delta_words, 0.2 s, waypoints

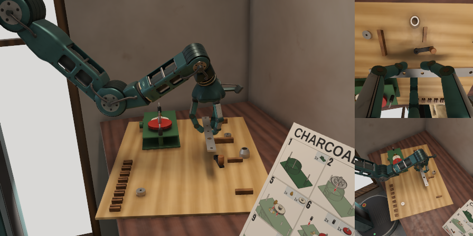R 76 449 1049, 1 100 -1, -50 0 -87, 33, tips 0 -25 153, 22 13 153, -20 12 153. Base. Camera 562, -2 37 93, 100 5 0

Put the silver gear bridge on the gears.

R left 34 up 6 away 47 tipaway 0 close 15t500504498i494496498m514492493
